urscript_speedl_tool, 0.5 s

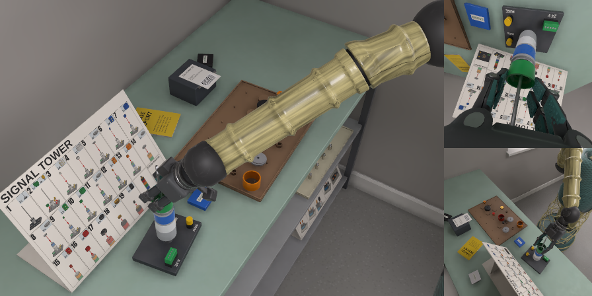R -148 914 701, -50 80 32, -54 0 -84, 49. Base. Camera 1122, 0 74 68, 100 0 0

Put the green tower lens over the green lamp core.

speedl(in_tool([0.012, -0.001, 0.014, 0.00, 0.00, 0.00]), a=5)
rq_move(167)
set_base([0.000, 0.000, 0.000])
